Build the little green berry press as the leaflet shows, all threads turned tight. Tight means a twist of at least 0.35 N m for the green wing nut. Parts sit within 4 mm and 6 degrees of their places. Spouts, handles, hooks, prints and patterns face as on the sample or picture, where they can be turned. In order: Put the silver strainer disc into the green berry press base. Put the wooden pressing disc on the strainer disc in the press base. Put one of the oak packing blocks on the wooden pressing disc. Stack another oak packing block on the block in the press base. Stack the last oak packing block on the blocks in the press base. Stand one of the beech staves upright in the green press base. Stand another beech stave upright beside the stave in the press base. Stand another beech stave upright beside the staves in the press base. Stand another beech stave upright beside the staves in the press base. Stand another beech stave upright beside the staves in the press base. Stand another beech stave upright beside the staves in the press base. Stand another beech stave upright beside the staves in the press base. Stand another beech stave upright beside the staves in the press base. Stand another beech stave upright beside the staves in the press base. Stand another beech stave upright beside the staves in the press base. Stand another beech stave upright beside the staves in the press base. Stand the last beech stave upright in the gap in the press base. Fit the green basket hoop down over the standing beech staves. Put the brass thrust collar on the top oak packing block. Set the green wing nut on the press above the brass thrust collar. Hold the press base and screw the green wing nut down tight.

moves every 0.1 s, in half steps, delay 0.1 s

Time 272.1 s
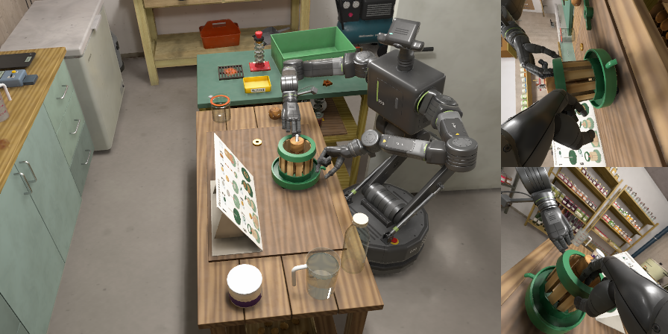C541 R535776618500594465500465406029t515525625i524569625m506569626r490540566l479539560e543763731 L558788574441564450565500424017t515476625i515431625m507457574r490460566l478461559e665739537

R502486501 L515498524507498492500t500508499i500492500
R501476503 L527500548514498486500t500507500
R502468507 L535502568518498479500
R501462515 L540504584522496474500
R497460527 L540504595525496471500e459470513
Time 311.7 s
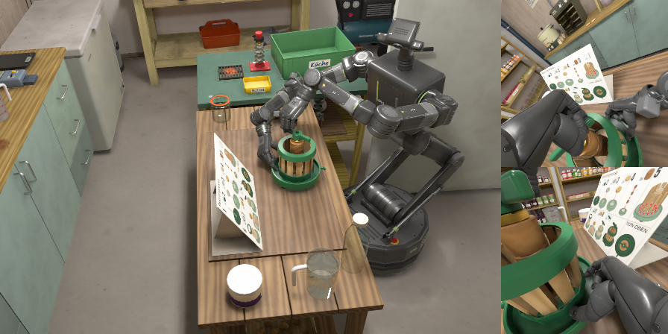C541 R519805610561571464450500414042t517507625i515586625m506543572r490541564l479540558e545778713 L526760609496600497582505557000t521456580i516444627m506457575r490459567l478461560e609731576

Li501509498
Li501510497
L509500510i502511497
L515500516i502513496
L517500517i502514496
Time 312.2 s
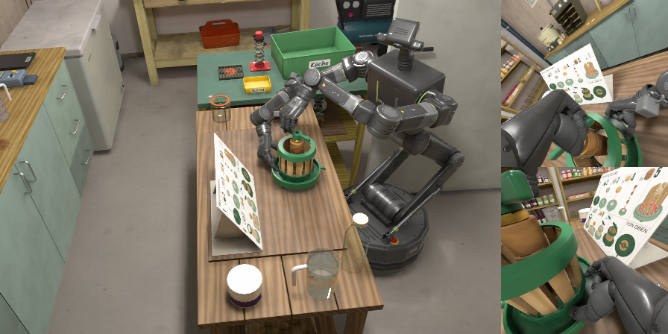C541 R519805610561571464450500414042t517507625i515586625m506543572r490541564l479540558e545778713 L526760609496600497582505557000t521456580i516444627m506457575r490459567l478461560e609731576

Li502515495
L508500507i503516495
Li503516494
L508500507i503517494
Li503518493
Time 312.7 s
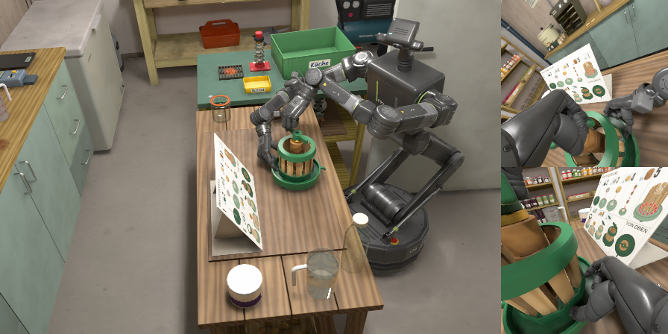C541 R519805610561571464450500413042t517507625i516585626m506543572r490541564l479540558e545778713 L528760610496600497582505557000t521456580i517447626m506457575r490459567l478461560e609731576

L505498504i503520492
L500496500
L495486496i504520492
R503502503 L494474492500502500500i503519492
R503498503 L504458489498506499500
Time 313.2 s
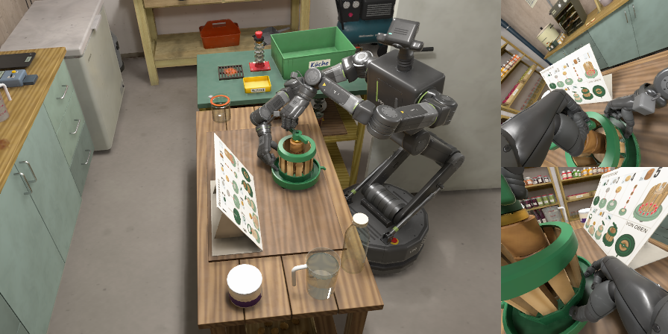C541 R519805610561571464450500414042t517507625i516585626m506543572r490541564l479540558e545778713 L527760610496600497582505557000t521456580i518452625m506457575r490459567l478461560e609731576

R503496503 L519452483496514499500i503515493
R503490503 L535458474494524500500i503513493
R502484501 L545474463492532499500i500499500e544492443
R500478500 L553484457492538499500i499495502
R501474498 L558492457491540501500
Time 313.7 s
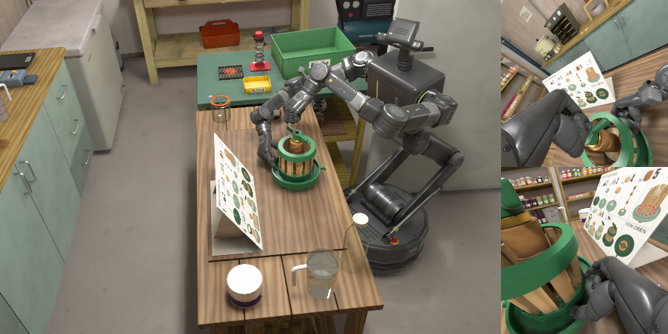C541 R519803611561571465450500414041t515509625i515585625m506543572r490541564l479540558e544777714 L532750604496600493591507541000t521457581i519462620m506457575r490459567l478461560e617727567

R499470502t500494500i500507500m500500502r500500502l500500502 L560500458491540501500i499493503
R496470505t500489500i500513500 L560504458489540500500i499495502
R486468510t500489500 L558504457489540500500i499496502
R478468513 L557506459490540503500
R471464517 L557508459492540504500
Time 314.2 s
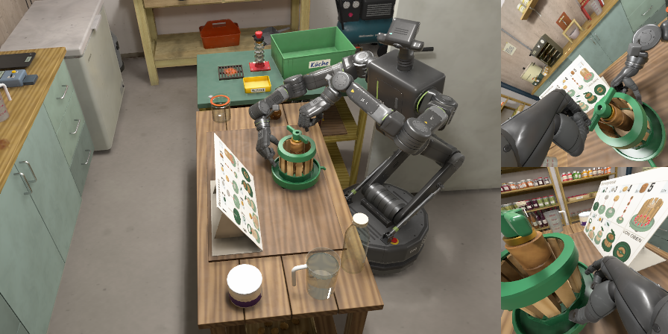C541 R518797612561571465450500413056t515499625i515596626m506543574r490541566l479539560e544774714 L545751594491599487599510510000t521456580i517453624m506457575r490459567l478461560e630732554

R465464521 L560512458492540504500
R460464524 L560514458492540504500
R460462524 L560518458492540506500e582534461
R465466521 L556520461492540506500e582530468
R470472519 L553518464492536506500
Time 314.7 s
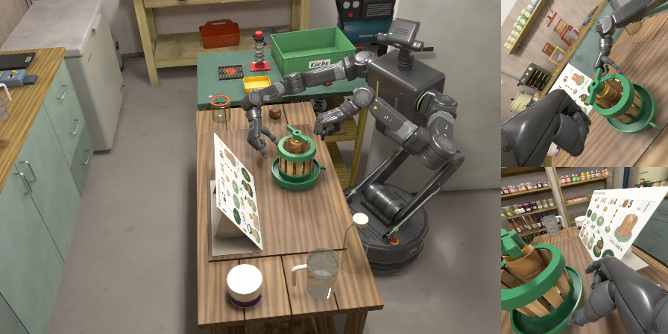C541 R507788617561571465450500413059t515496625i515597625m506543574r490541566l479540560e542768711 L560755582481597484595514472000t521456580i517454624m506457575r490459567l478461560e653742540

R480480514 L542512472494528504500
R486486510 L528508482497518501500
L512502491
L505500498500502500500
R501498503
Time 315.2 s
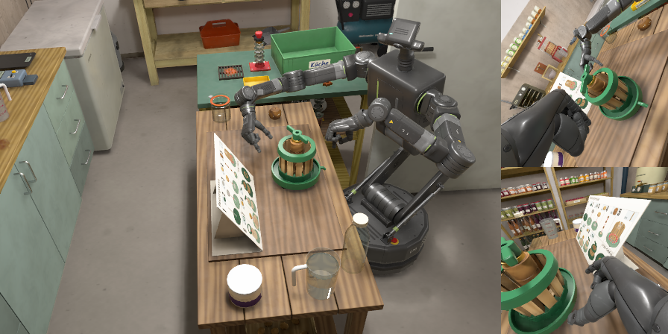C541 R503784620561571465450500413059t515496625i515597625m506543574r490541566l479540560e541765709 L567757576476596485588515455000t521456580i517454624m506457575r490459567l478461560e662745537

L501498503
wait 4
L501498503
hold
hold
hold
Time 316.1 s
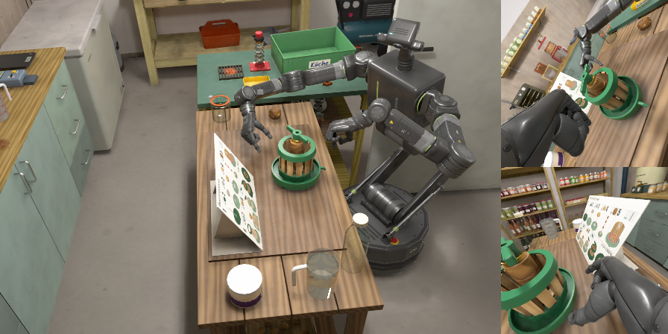C541 R503784620561571465450500413059t515496625i515597625m506543574r490541566l479540560e541765709 L567757577475596485588515455000t521456580i517454624m506457575r490459567l478461560e662745537

Lt500499502i499495501
Lt499500515i498481505m500499511r500502504l500501501
Lt497516537i498462505m499490532r499499525l500503514
Lt494545541i502451500m498462546r498472550l499490538
Lt495555527i502460497m498441538r498444550l494457546
Lt497540508i503476496m499448518r499441529l494435527
Lt499519498i503486496r499458506l496448506
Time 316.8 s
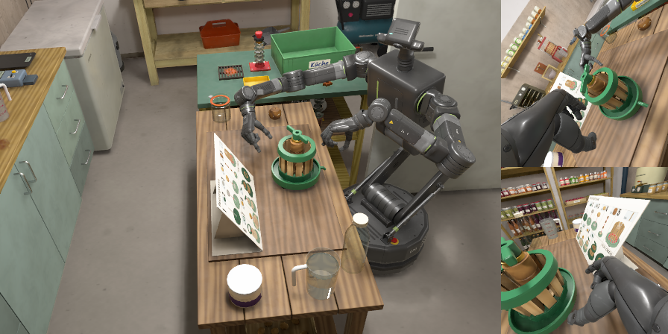C541 R503784620561571465450500413059t515496625i515597625m506543574r490541566l479540560e541765709 L567757577475596485588515455062t516493625i518408628m504424622r488437616l477452599e662745537

Li503492498m500490499r500481498
Lr500492498l500492497
Lr500497499l500495497
hold
hold
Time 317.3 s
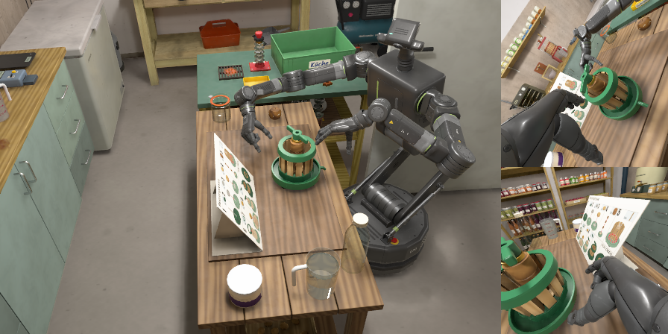C541 R503784620561571465450500413059t515496625i515597625m506543574r490541566l479540560e541765709 L567757577475596485588515455096t515512623i521396625m504394625r488394622l472398604e662745537

hold
hold
hold
hold
hold
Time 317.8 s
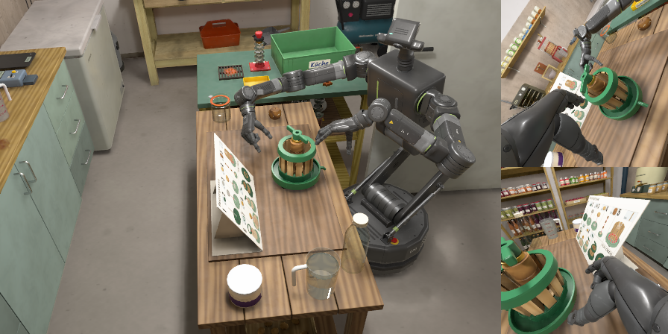C541 R503784620561571465450500413059t515496625i515597625m506543574r490541566l479540560e541765709 L567757577475596485588515455096t515512623i521395625m504394625r488393622l473399604e662745537

hold
hold
hold
hold
hold
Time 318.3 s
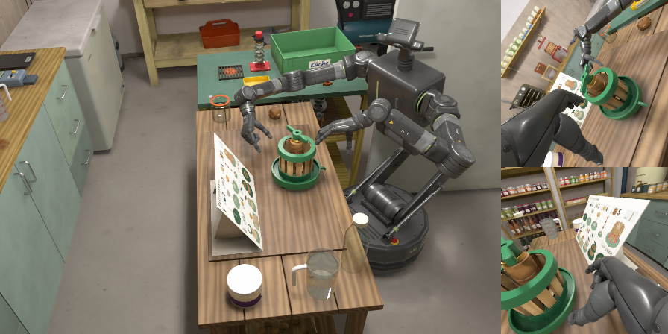C541 R503784620561571465450500413059t515496625i515597625m506543574r490541566l479540560e541765709 L567757576475596485588515455096t515512623i521395625m504394625r488393622l473399604e662745537

done
